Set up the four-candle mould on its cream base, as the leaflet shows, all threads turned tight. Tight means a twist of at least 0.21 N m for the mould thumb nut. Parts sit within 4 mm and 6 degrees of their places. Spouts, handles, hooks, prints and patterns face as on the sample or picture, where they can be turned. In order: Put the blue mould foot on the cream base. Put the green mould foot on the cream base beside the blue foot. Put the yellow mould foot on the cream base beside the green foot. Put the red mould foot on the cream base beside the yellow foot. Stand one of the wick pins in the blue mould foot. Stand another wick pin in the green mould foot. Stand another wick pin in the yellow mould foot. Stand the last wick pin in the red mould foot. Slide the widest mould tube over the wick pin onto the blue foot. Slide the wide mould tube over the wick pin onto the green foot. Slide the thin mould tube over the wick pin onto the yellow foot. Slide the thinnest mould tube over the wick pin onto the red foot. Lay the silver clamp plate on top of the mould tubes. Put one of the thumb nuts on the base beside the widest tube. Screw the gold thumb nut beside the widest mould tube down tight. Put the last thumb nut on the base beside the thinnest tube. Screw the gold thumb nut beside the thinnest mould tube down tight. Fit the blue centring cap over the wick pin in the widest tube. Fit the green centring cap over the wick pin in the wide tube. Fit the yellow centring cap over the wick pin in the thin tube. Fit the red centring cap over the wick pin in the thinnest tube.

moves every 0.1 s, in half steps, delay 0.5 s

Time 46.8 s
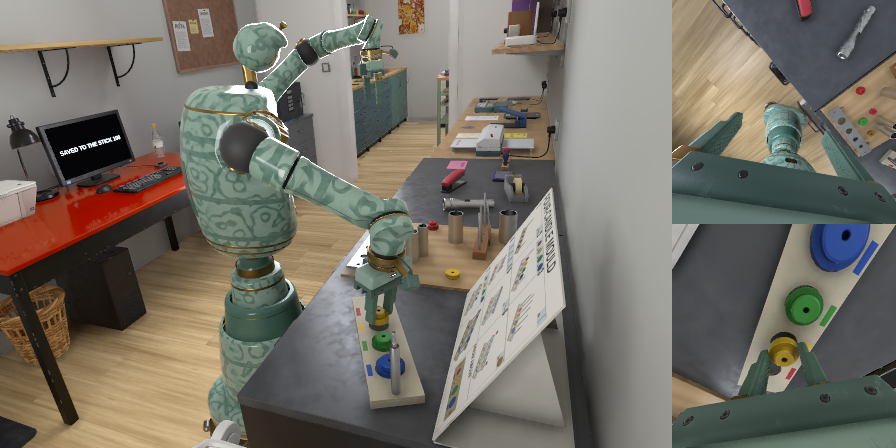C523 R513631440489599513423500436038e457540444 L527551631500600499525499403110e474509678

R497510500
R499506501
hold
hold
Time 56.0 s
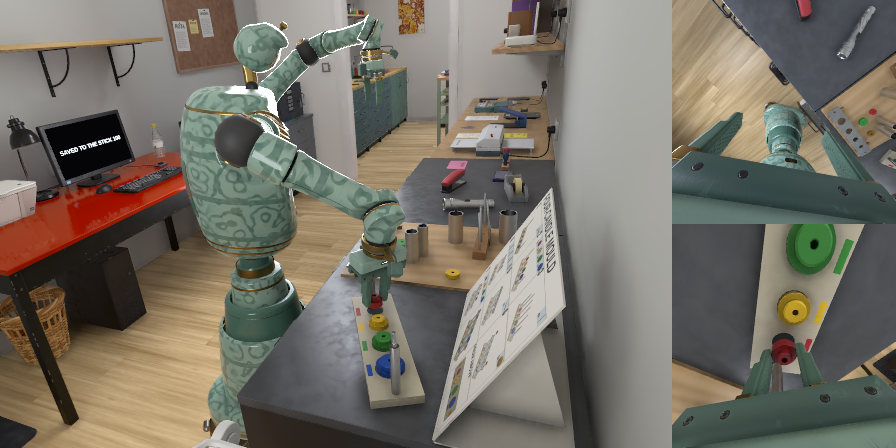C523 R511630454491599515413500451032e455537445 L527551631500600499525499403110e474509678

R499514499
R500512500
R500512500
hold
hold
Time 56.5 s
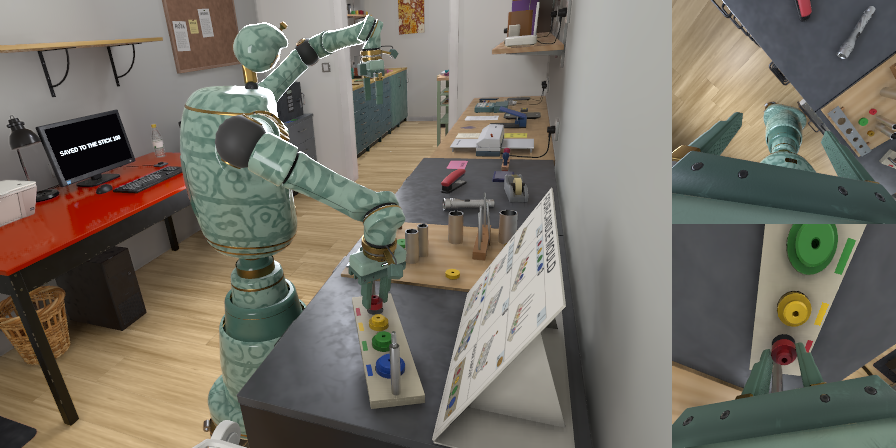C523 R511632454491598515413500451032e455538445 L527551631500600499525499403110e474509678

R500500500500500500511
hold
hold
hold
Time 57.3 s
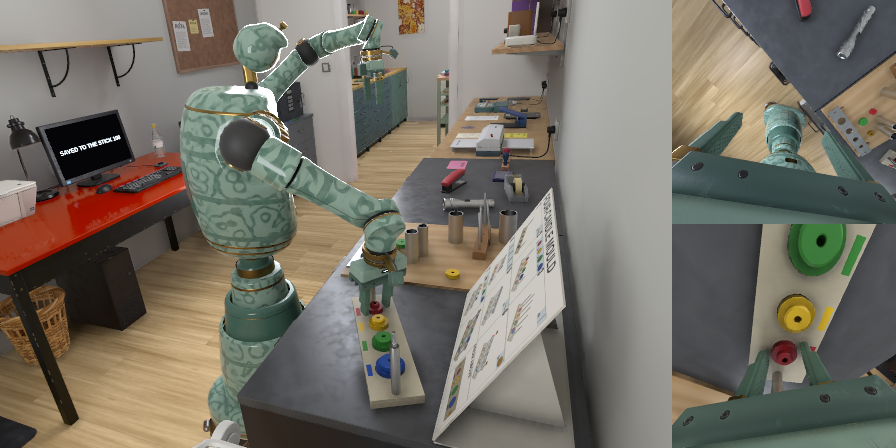C523 R511635454491598515413500451043e457539445 L527551631500600499525499403110e474509678

R536450535499486499500
R563462556496478499497
R576470566496472499500
R577472567497472497500
R577470567499472496500
R576470568499472496500
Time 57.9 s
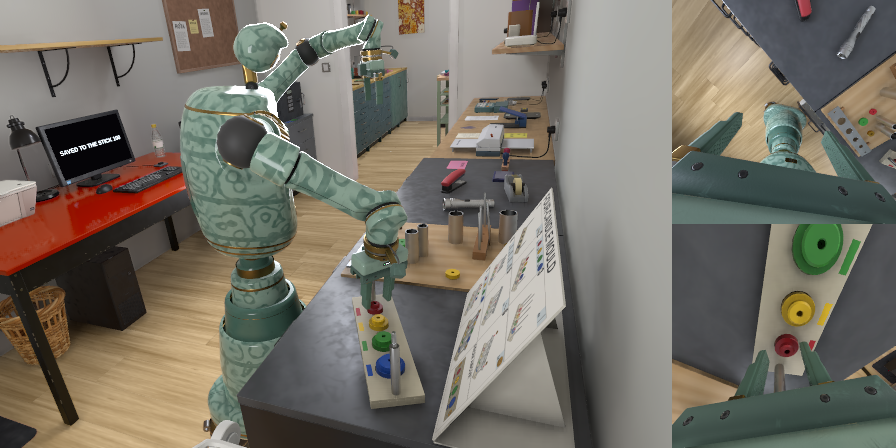C523 R514628455491599514415500448043e457537445 L527551631500600499525499403110e474509678

R576470568496472496500
R577472567496472496497e578558532
R577472567499470496500e582546542
R579470568499470496497
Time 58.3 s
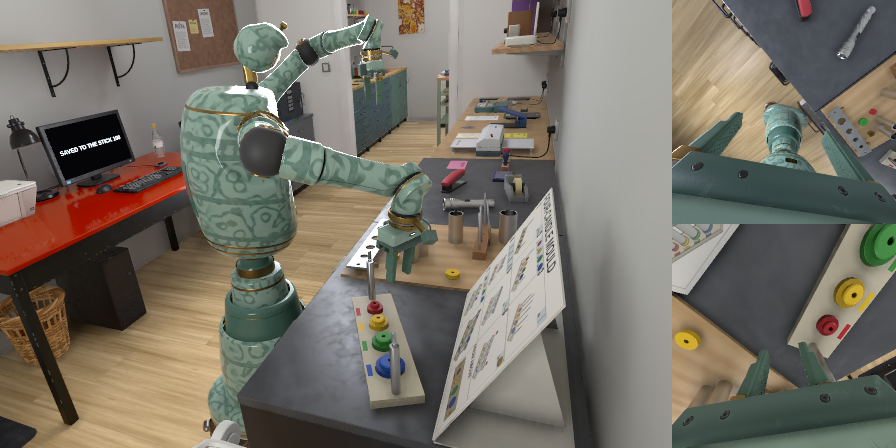C523 R530621470490599510427500431040e470547446 L527551631500600499525499403110e474509678

R576470568497472494500
R576470568497472494500
R577470567499472496500
R576472568499472496500
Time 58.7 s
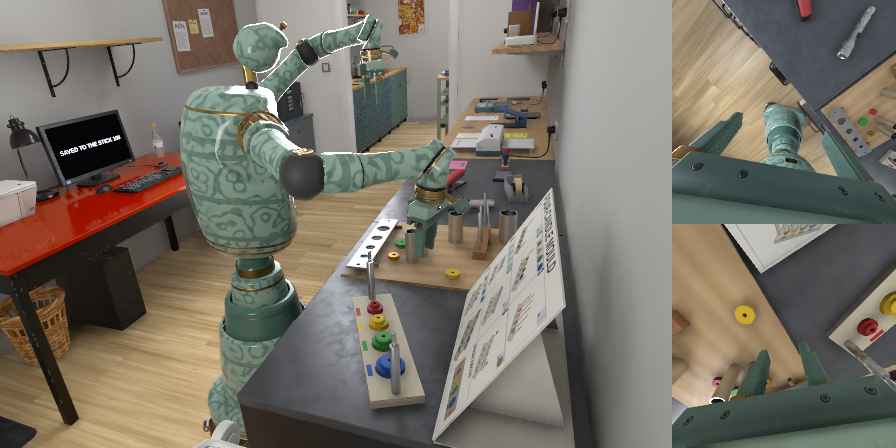C523 R547615485491599506444500417037e488560453 L527551631500600499525499403110e474509678

R576472568499472493500
R577470567499472493496
R577472567500472494500
R574482567500472494500
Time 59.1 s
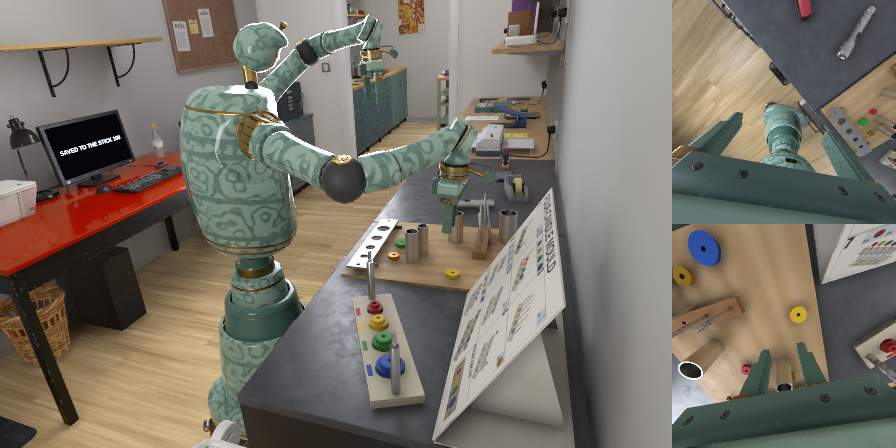C523 R564608500494600502463500407036e506564467 L527551631500600499525499403110e474509678

R560514553500478494500
R539544535499484496500
R519544515
R507530501500498497500
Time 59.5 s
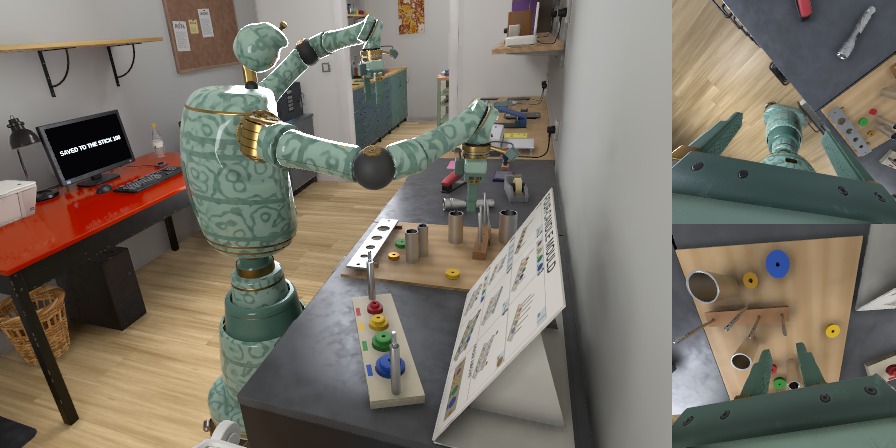C523 R581601514497600500484500401032e520563487 L527551631500600499525499403110e474509678

R500516497
hold
hold
hold
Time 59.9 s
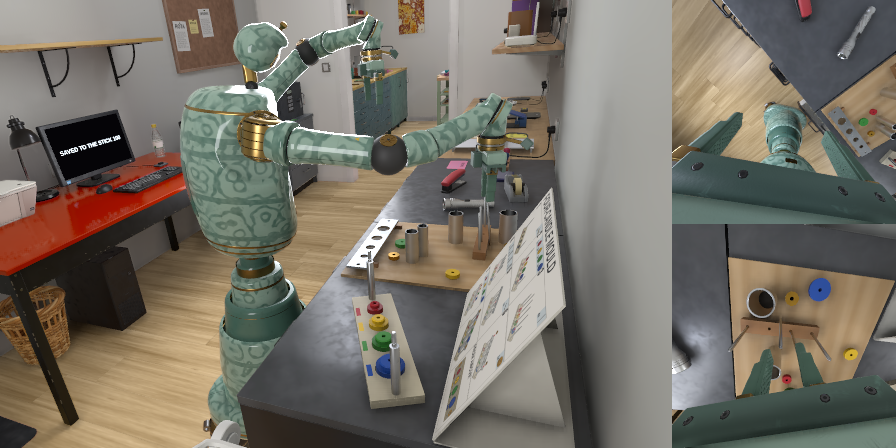C523 R592605525499600500499500400032e526564501 L527551631500600499525499403110e474509678

hold
R499512499
R499526499
R499530499
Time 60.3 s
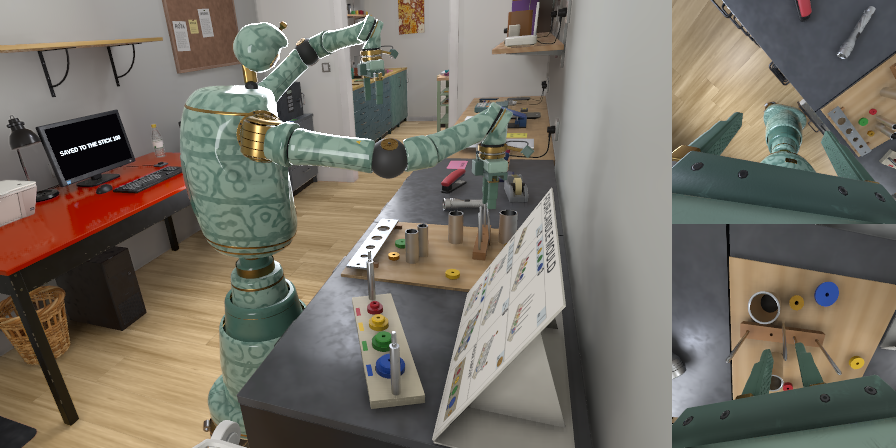C523 R593608525500600500499500400032e525565501 L527551631500600499525499403110e474509678

R497528500
R497526500
R499522499
R499512499
R499504501
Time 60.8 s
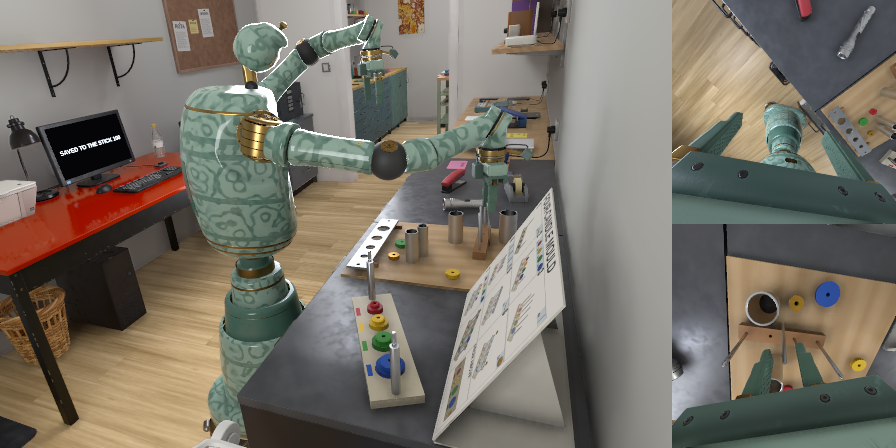C523 R593611525500600500499500400032e525567501 L527551631500600499525499403110e474509678

hold
R500498500500500500468
R499498499
hold
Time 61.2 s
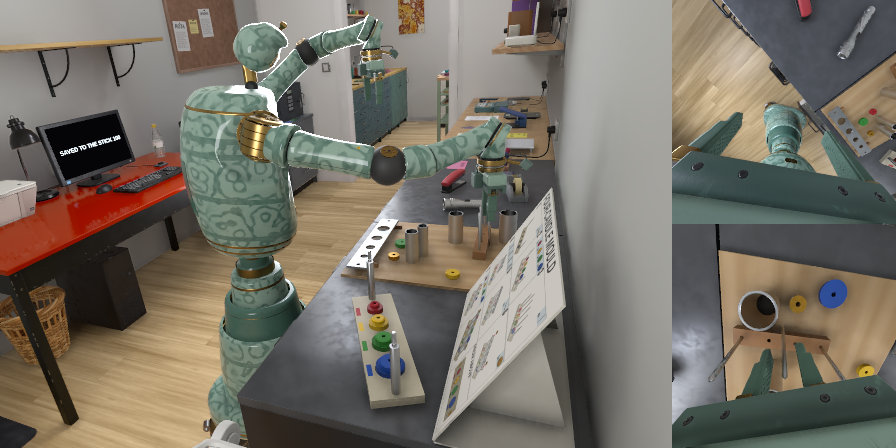C523 R593617525500600500499500400032e524570501 L527551631500600499525499403110e474509678

hold
hold
hold
R497480500
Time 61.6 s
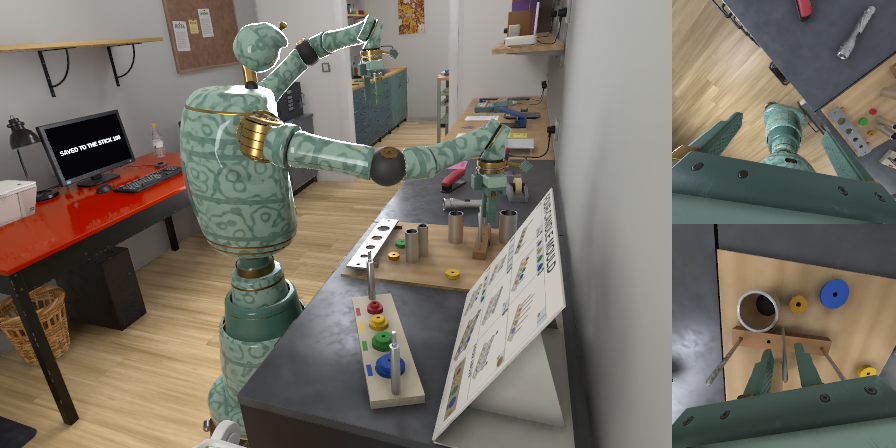C523 R593617525500600500499500400015e524570501 L527551631500600499525499403110e474509678

R494460500
R494446500
R494440494
R488430475
R481424454500500503500
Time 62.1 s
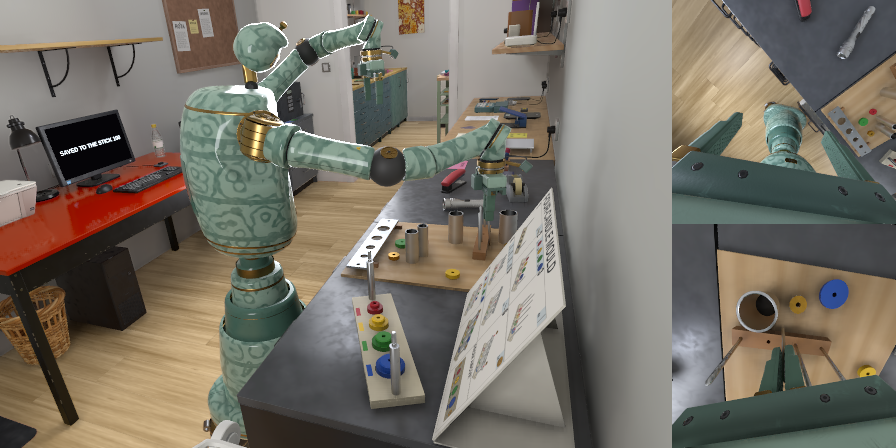C523 R593617525500600500499500400005e524570500 L527551631500600499525499403110e474509678

R471446430
R462474410500500503500
R459496401
R458504400501500504500
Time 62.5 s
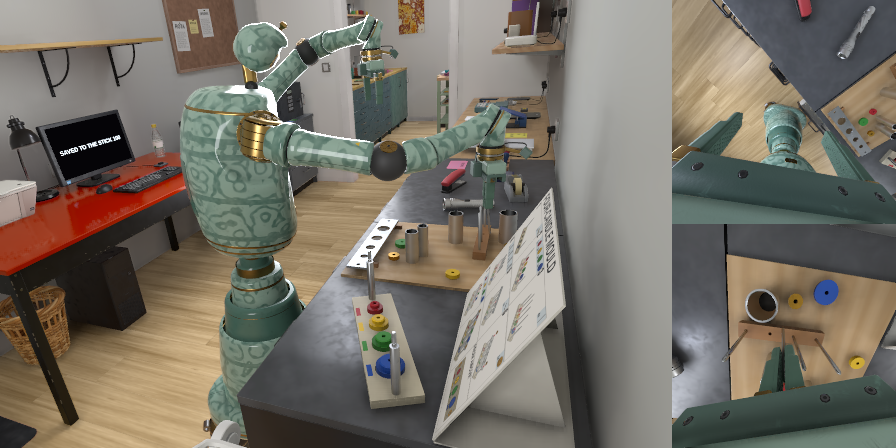C523 R591605524500600500499500400005e524564497 L527551631500600499525499403110e474509678

R457508401500500506500e455510437
R455506403
R454506404500500503500
R451506404500500503500
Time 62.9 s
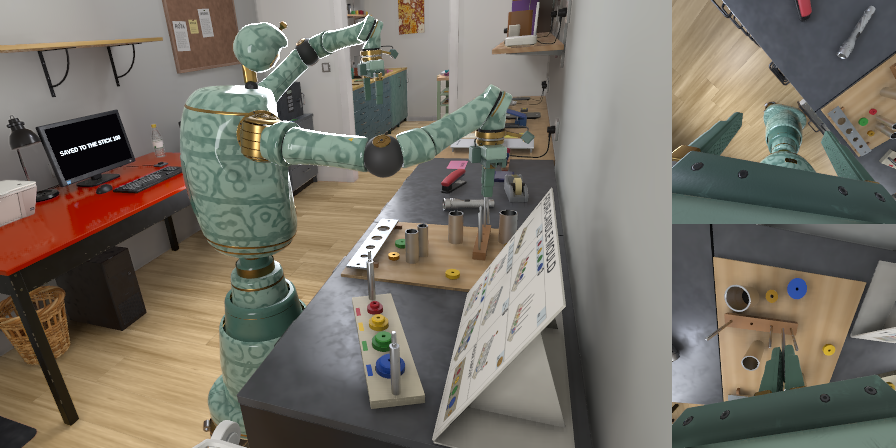C523 R585596507499600500500500400005e518561482 L527551631500600499525499403110e474509678

R449506406499500504500
R448506407
R445506410500500503500
R442506410500500503500
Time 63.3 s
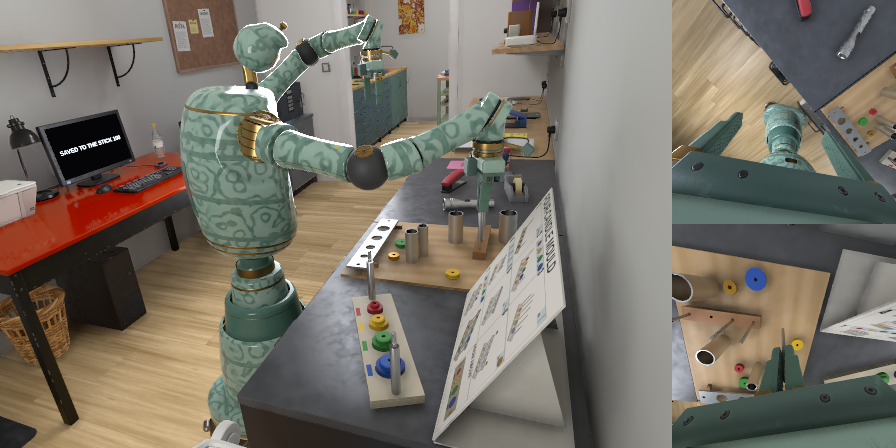C523 R576597486497600500500500400005e508562468 L527551631500600499525499403110e474509678

R440506410500500503500
R438506412500500503500
R435506417499500504500
R431504419
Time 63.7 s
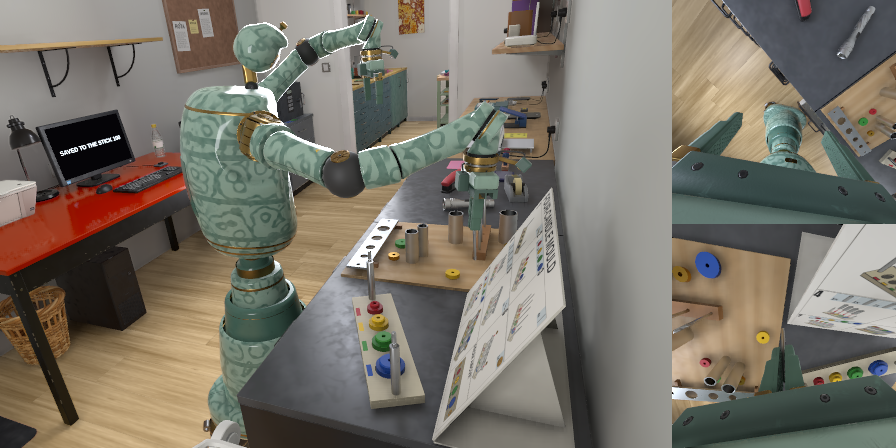C523 R566599468495600500500500400005e499561460 L527551631500600499525499403110e474509678

R428504422500500503500
R426506424500500503500
R424506426500500503500
R424504426500500503500
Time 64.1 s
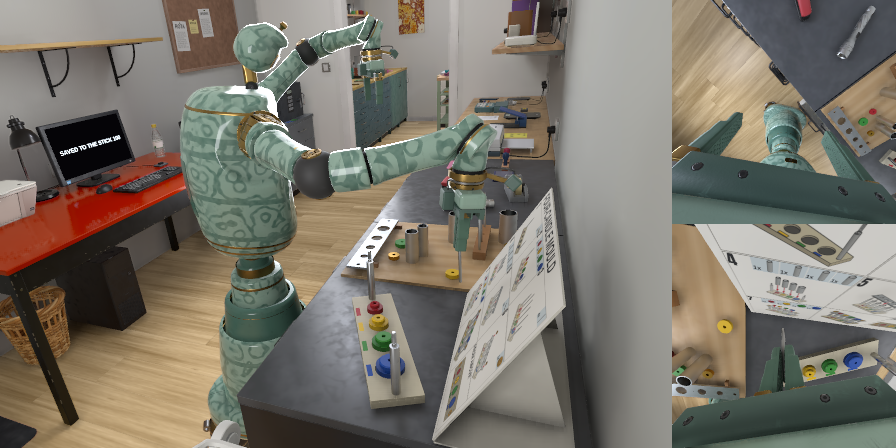C523 R552601446493600500500500400005e482555450 L527551631500600499525499403110e474509678

R423504424500500503500
R426506427500500503500
R434514436
R444522448500500503500
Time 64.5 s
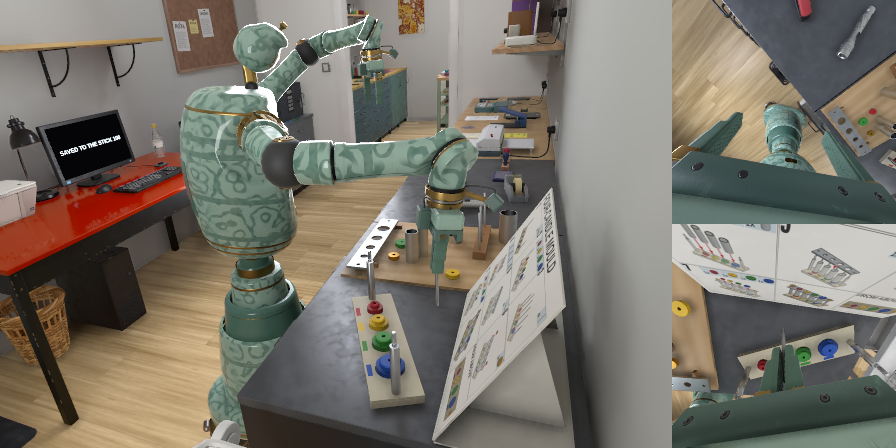C523 R538603431491600500500500400005e472548446 L527551631500600499525499403110e474509678

R467522471
R490520490
hold
hold
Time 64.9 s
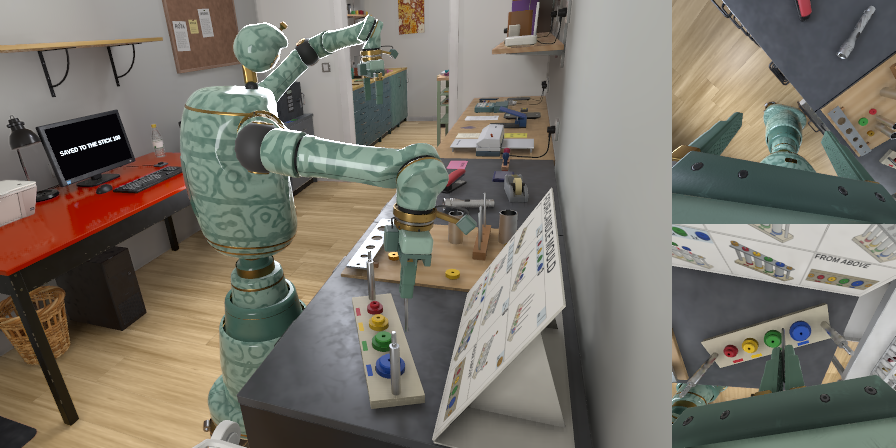C523 R521605414489599500500500400005e462540445 L527551631500600499525499403110e474509678

R499500501
hold
hold
hold
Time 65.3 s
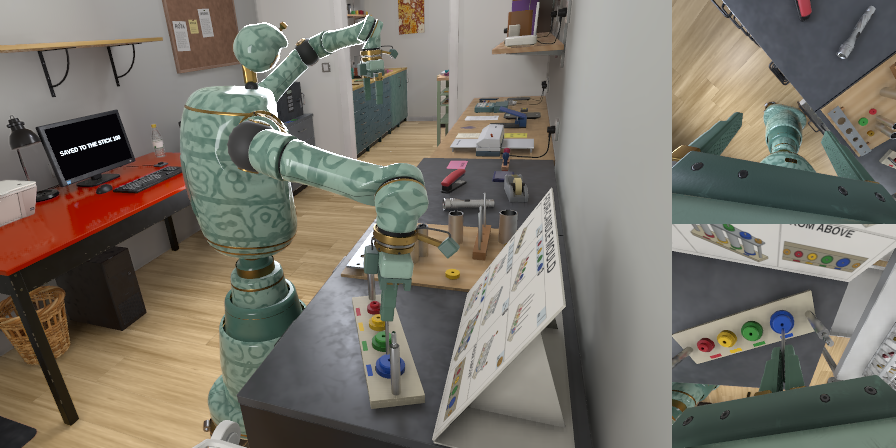C523 R514609407488599500500500400005e461540445 L527551631500600499525499403110e474509678

hold
R501504501500500497500
R501510501500500494500
R501512501
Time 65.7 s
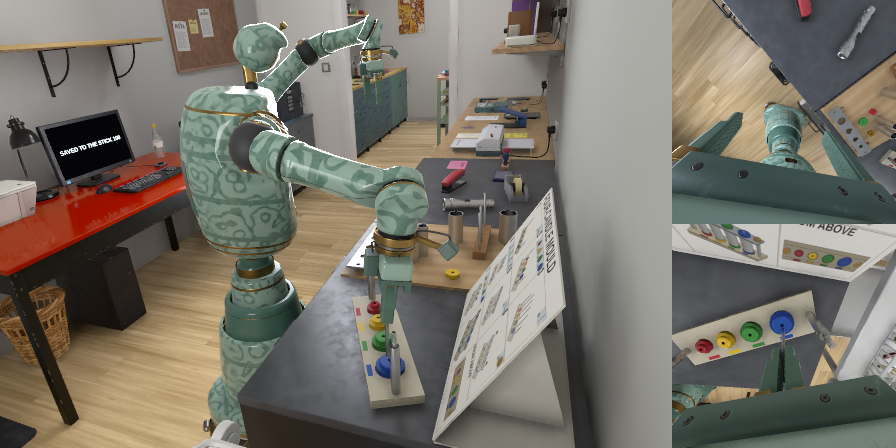C523 R514610407488599500500500400005e461540445 L527551631500600499525499403110e474509678

R500514500
R500516500
R499518501
R499518501
R500518500
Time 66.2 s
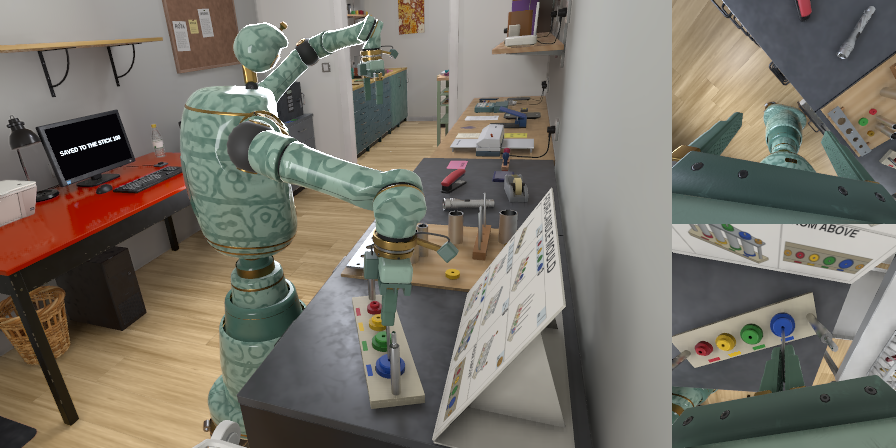C523 R514612407490600500500500400005e460540445 L527551631500600499525499403110e474509678

R499510499
hold
hold
hold
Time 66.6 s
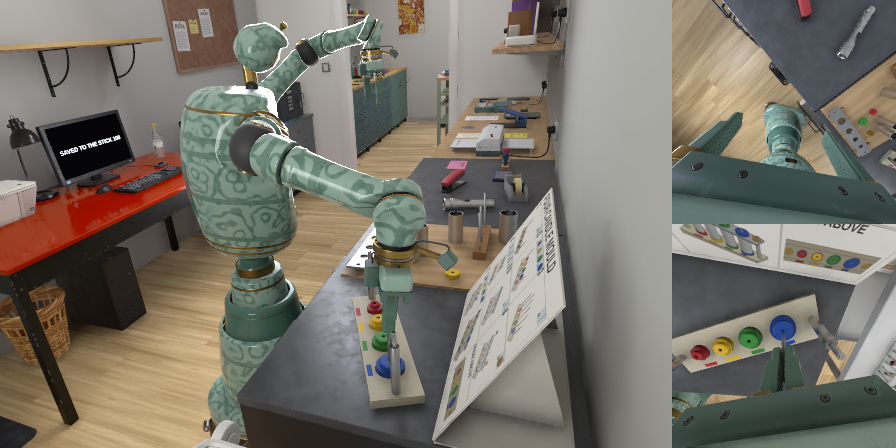C523 R514615407490600500500500400005e461541445 L527551631500600499525499403110e474509678

R500500500500500500517
hold
hold
R499498501
hold
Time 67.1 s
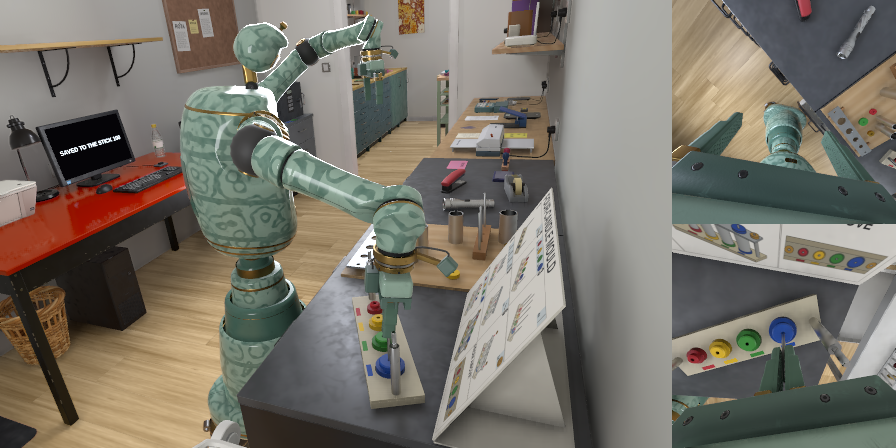C523 R514617407490600500500500400005e461542445 L527551631500600499525499403110e474509678

hold
hold
R500470500
R500442503
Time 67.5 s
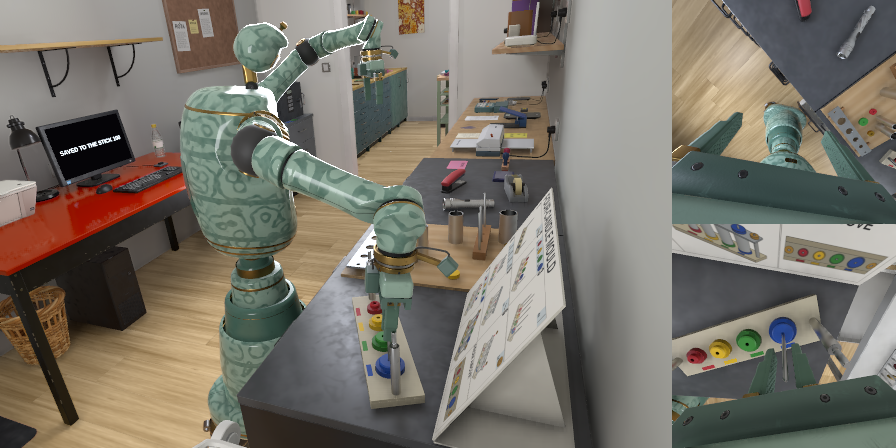C523 R515618407490600500500500400022e461542445 L527551631500600499525499403110e474509678

R510424518
R524422538
R542448560
R555484581500500500500
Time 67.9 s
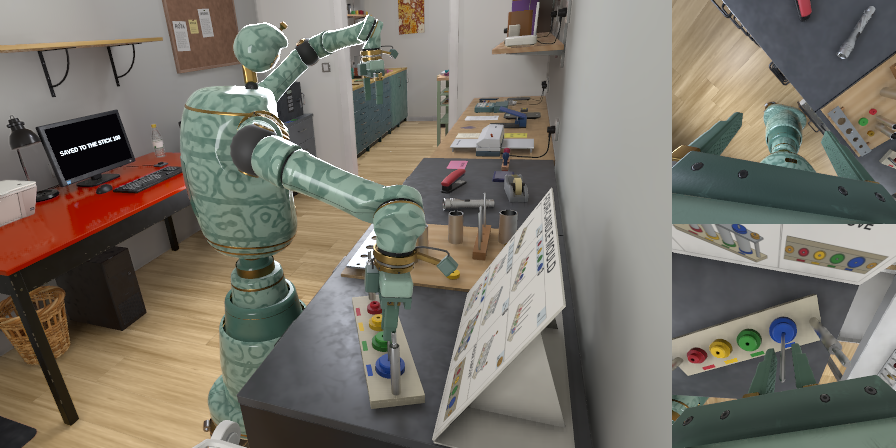C523 R514617407490599500500500400022e461541445 L527551631500600499525499403110e474509678

R562500591e525518500
R563502593500500500503
R562504591
R560506593
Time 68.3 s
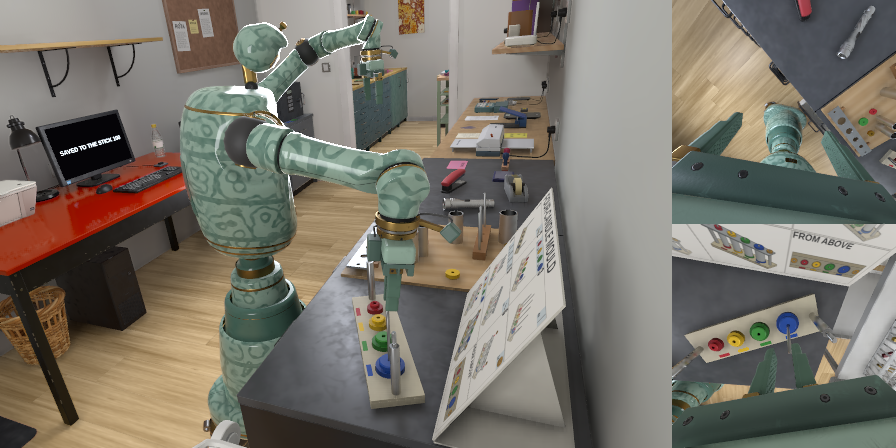C523 R518601413490600500500500400022e460537445 L527551631500600499525499403110e474509678

R562504591501500499500
R562502591
R562502591
R562504591
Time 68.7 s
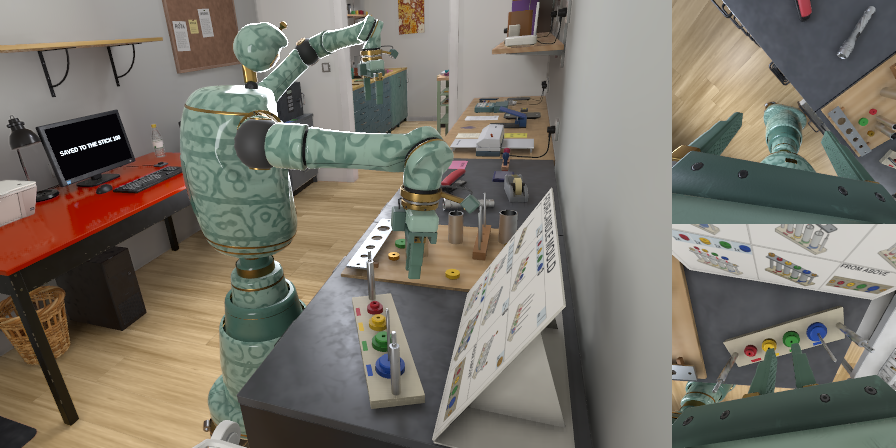C523 R530600430490600499500499400025e464540445 L527551631500600499525499403110e474508678

R562504591
R562502591
R560502593
R559502591500500497503
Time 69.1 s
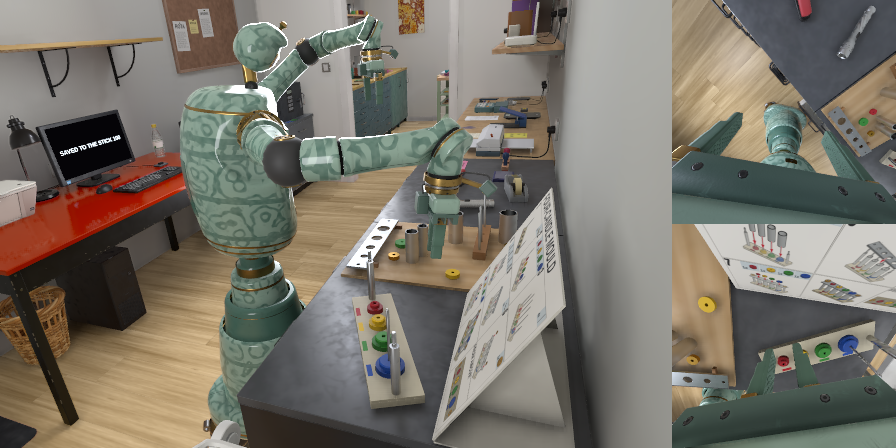C523 R545601452490600500500500400025e480554449 L527551631500600499525499403110e474508678

R560502590
R560502590e569498564
R560502593e566492570
R559504588e562498577
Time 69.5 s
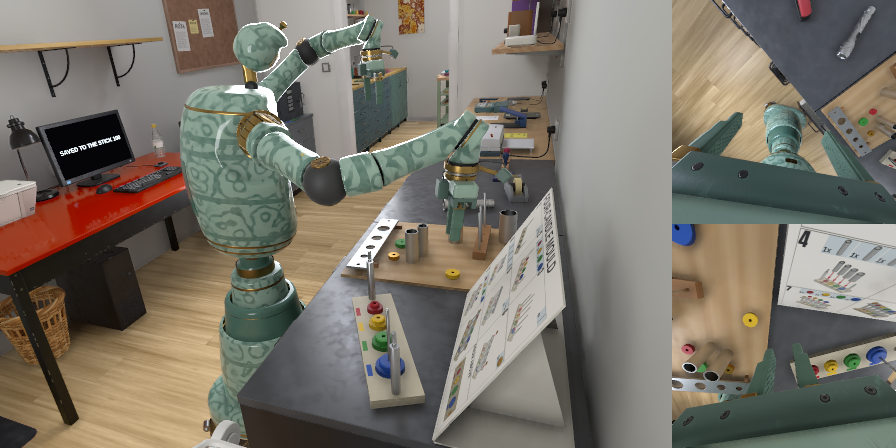C523 R557602470490600500500500400025e493563456 L527551631500600499525499403110e474508678

R553512580e550506577
R542520566e538512567
R523524537
R507522510
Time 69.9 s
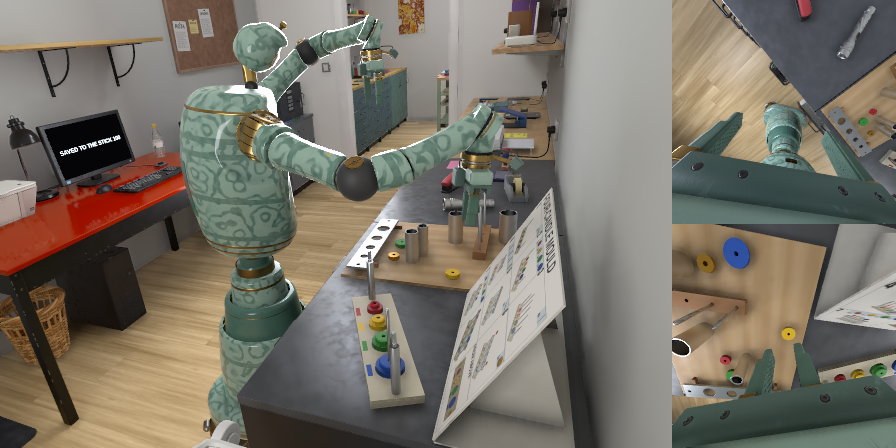C523 R570602490491600500500500400028e508566470 L527551631500600499525499403110e474509678

R500514500
hold
hold
R499498499
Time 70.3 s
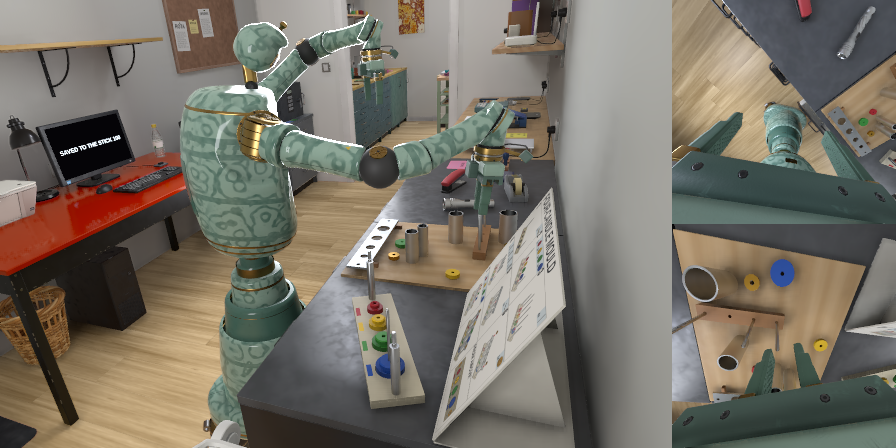C523 R583605509491600500500500400028e520567488 L527551631500600499525499403110e474509678

hold
hold
hold
hold
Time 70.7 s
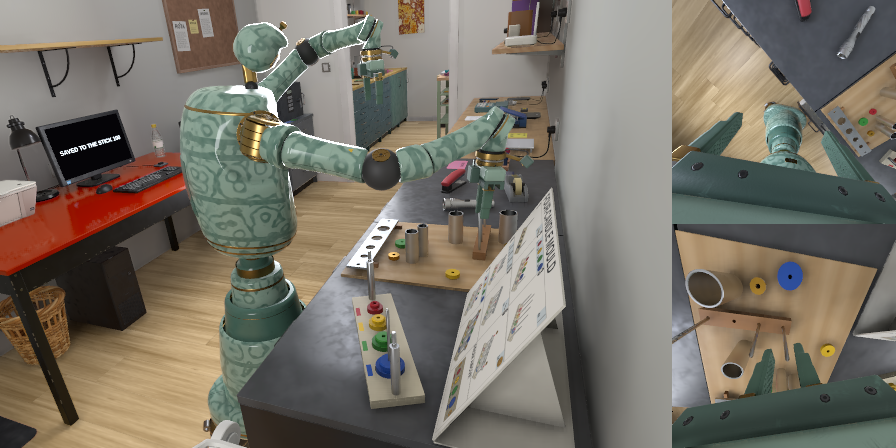C523 R583608509491600500500500400028e520568488 L527551631500600499525499403110e474509678

R492512500
R486524500
R490528499
R496528499
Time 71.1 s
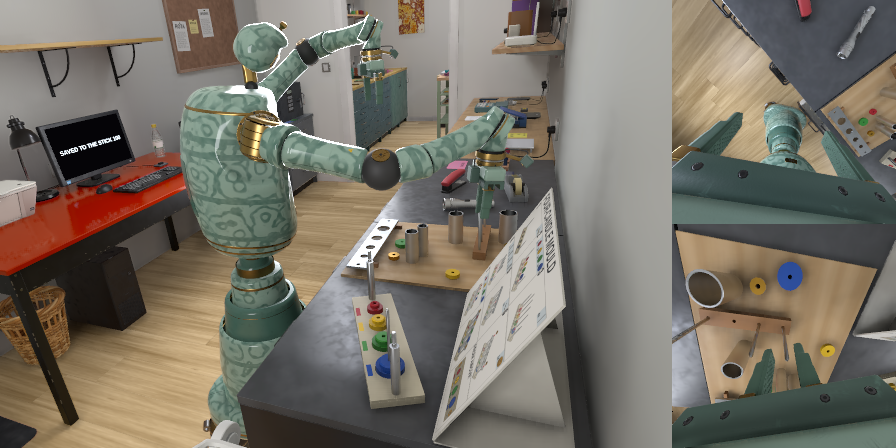C523 R583608509491600500500500400028e520568488 L527551631500600499525499403110e474509678

R497528500
R499524501
R497514500
hold
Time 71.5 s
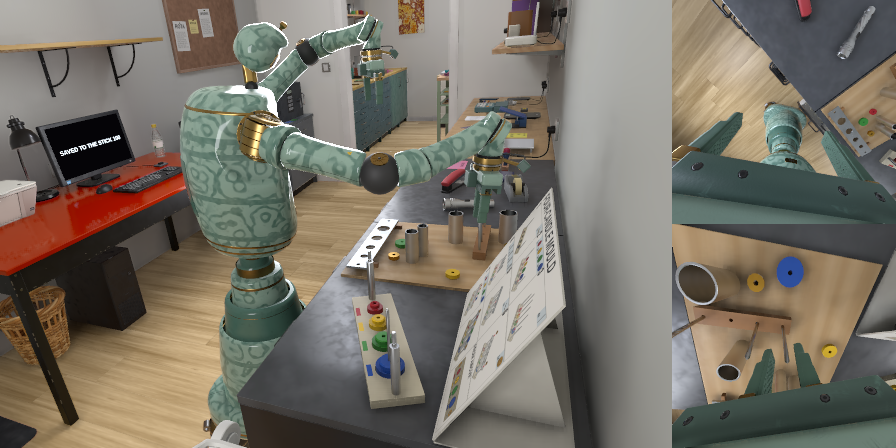C523 R582612509491600500500500400028e518570486 L527551631500600499525499403110e474509678

hold
R500498500500500500472
hold
hold
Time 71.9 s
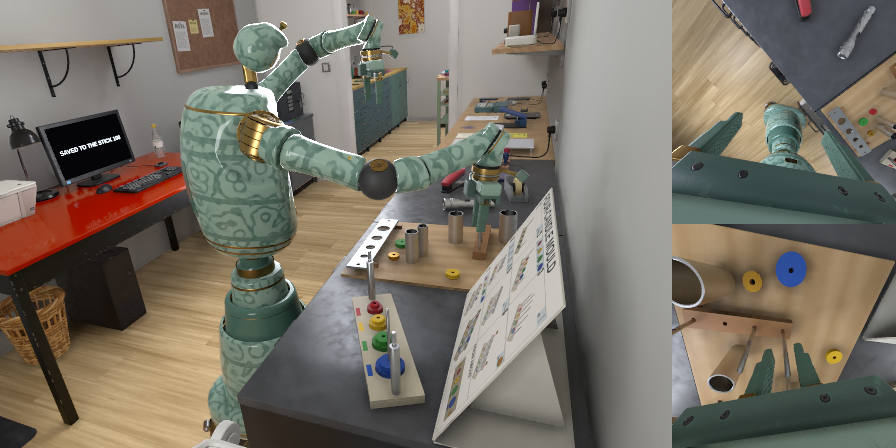C523 R581617509491600500500500400028e518573486 L527551631500600499525499403110e474509678

hold
hold
hold
R497480500
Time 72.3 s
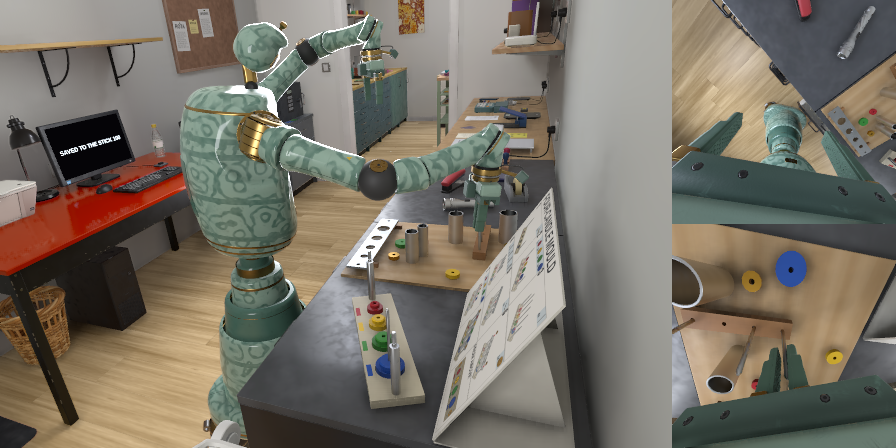C523 R581617509491600500500500400005e518573486 L527551631500600499525499403110e474509678

R496460499
R491448492
R481450479
R460468452
R440486427500500503500
R430496414
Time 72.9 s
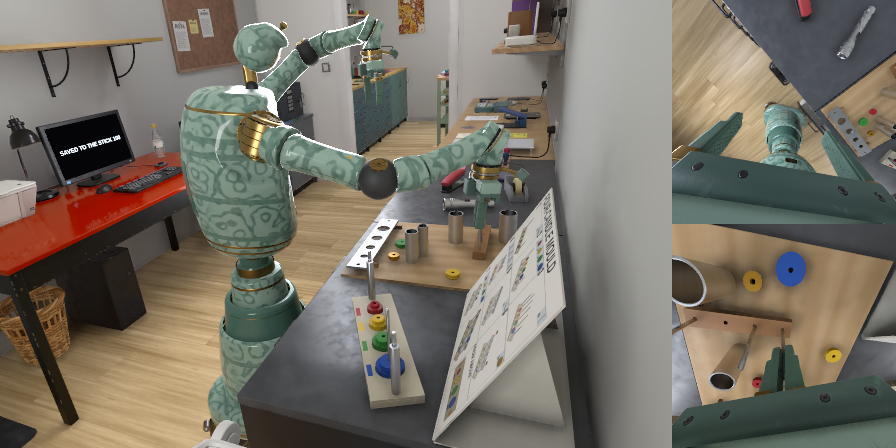C523 R581613509491600500500500400005e518571485 L527551631500600499525499403110e474509678

R428498413
R430498414501500504500
R430498414
R428498413
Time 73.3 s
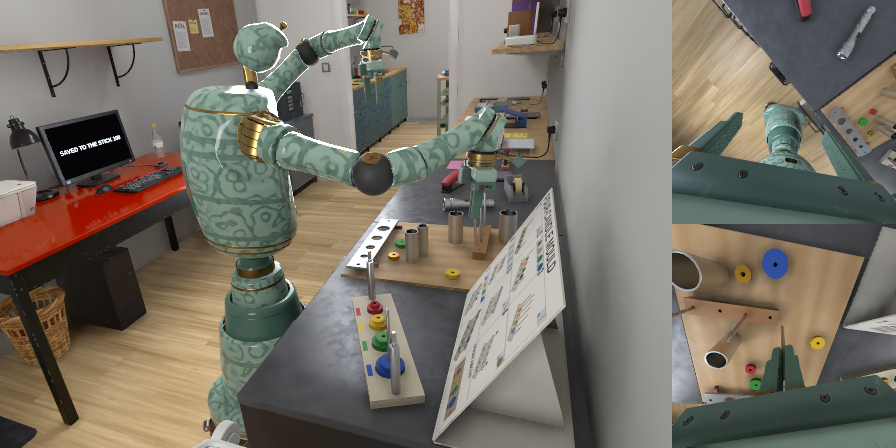C523 R573606499491600499500499400005e511567474 L527551631500600499525499403110e474509678

R430496412500502503500
R430496412
R430496414500500503500
R430494414
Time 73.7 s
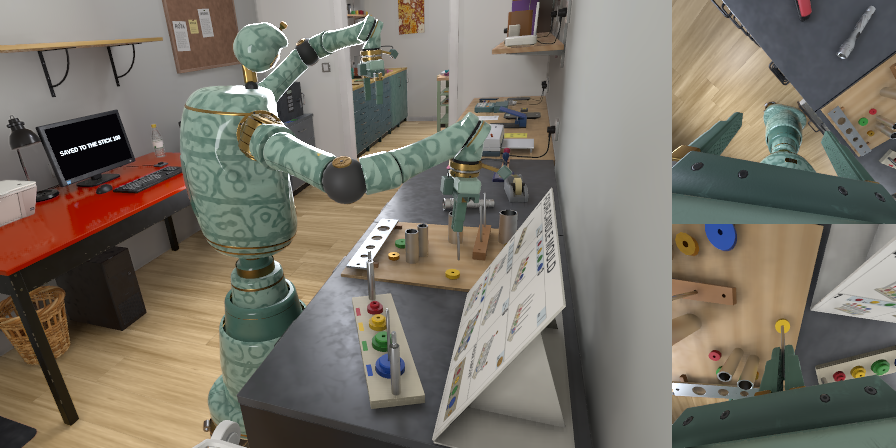C523 R558606480490599500500500400005e495563458 L527551631500600499525499403110e474509678

R430494414
R430496414500500503500
R430496414
R431496416
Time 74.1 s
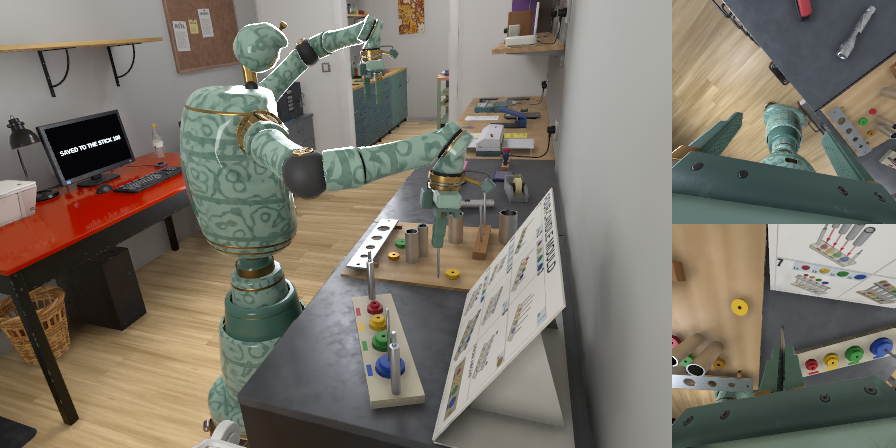C523 R543606461488599500499500400005e478553448 L527551631500600499525499403110e474509678

R431496416499500501500
R437504424
R447514437500500503500
R470520462
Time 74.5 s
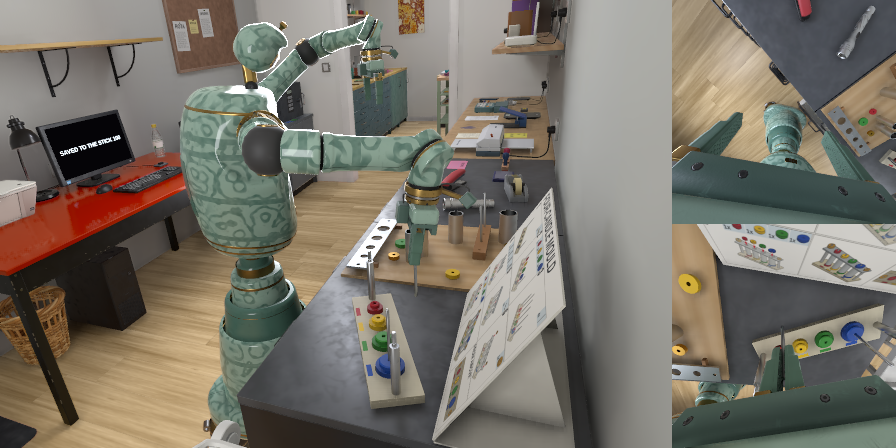C523 R530605445487599500499500400005e466542445 L527551631500600499525499403110e474509678

R490520487
R499512499
hold
hold
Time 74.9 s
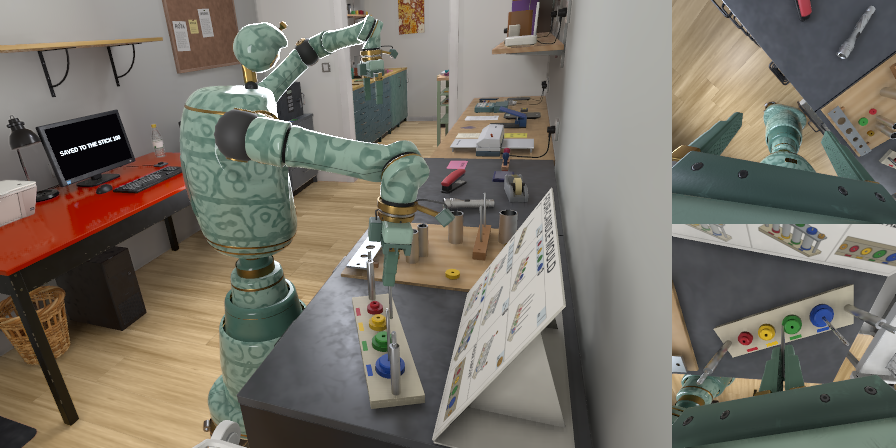C523 R516606428487599500499500400005e455535445 L527551631500600499525499403110e474509678

hold
hold
hold
hold
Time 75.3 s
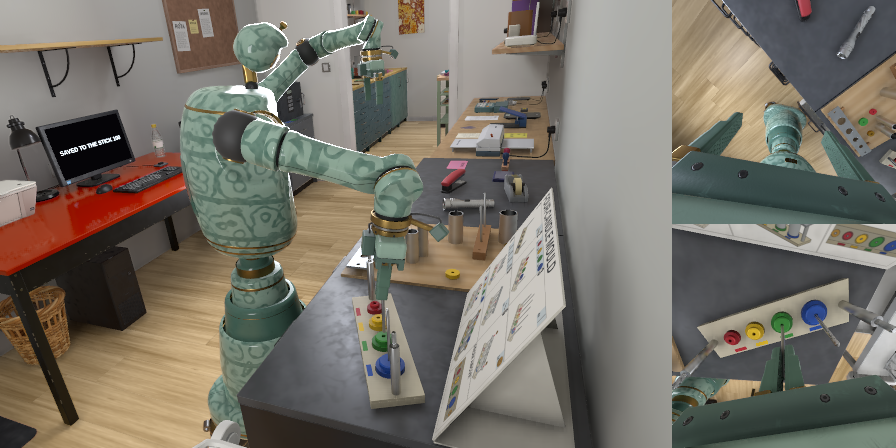C523 R513609424486599500499500400005e454535445 L527551631500600499525499403110e474509678

R496504501500500497500
R494510503499500496500
R496512501
R499514501
R500518500
R499520499
R497520500
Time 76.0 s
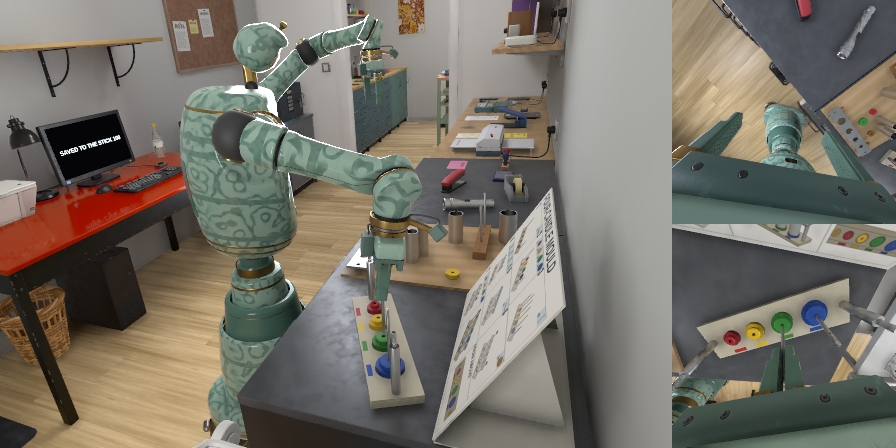C523 R513611424487599500499500400005e453535445 L527551631500600499525499403110e474509678

R499518501
R500510500
hold
hold
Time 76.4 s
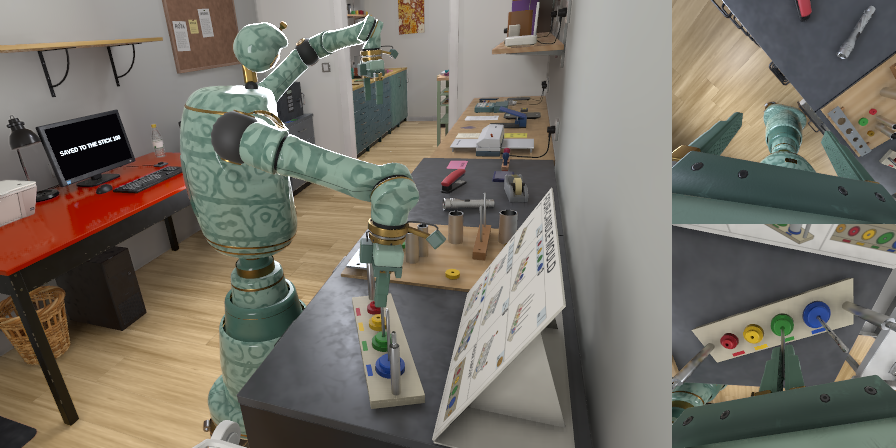C523 R513614425487599500499500400005e454535445 L527551631500600499525499403110e474509678

R499500501500500500517
hold
hold
R500498500
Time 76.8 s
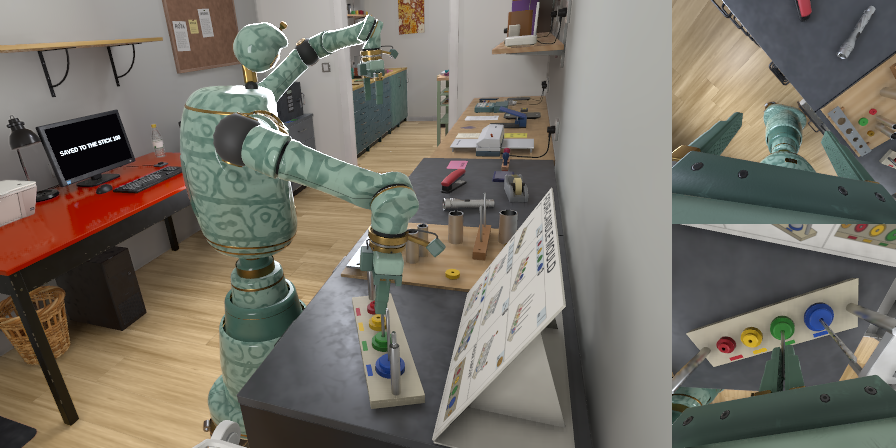C523 R513617424487599500499500400005e455537445 L527551631500600499525499403110e474509678

hold
hold
hold
hold
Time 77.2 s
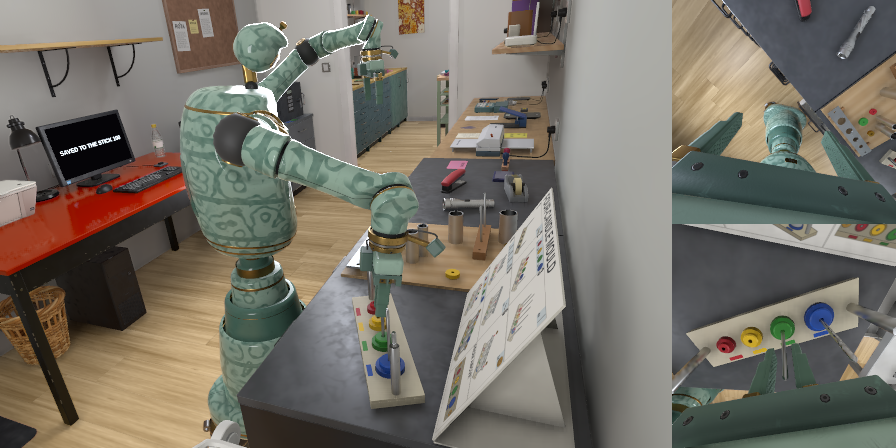C523 R512617425487599500499500400022e455537445 L527551631500600499525499403110e474509678

R500472500
R501442504
R511422517500496500500
R524422532500490500500
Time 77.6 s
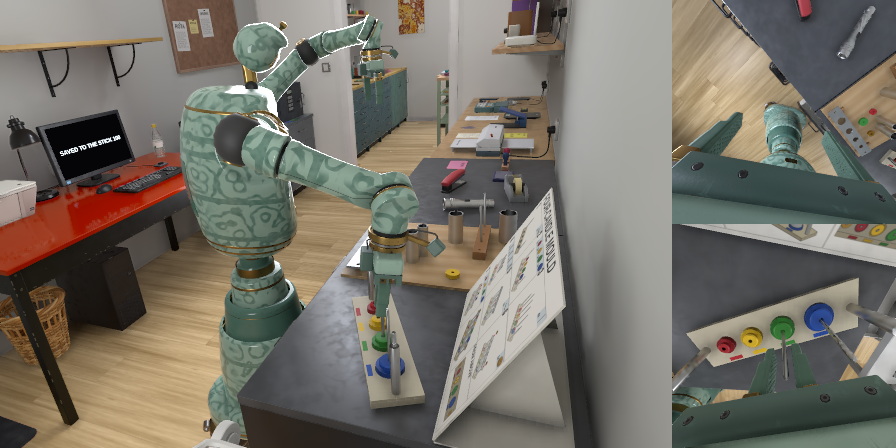C523 R513617425487599500499500400022e455537445 L527551631500600499525499403110e474509678

R544450558501484499500e520502500
R562484577501480499503e537522497
R567500586500478500500e551534497
R567504586500478500500
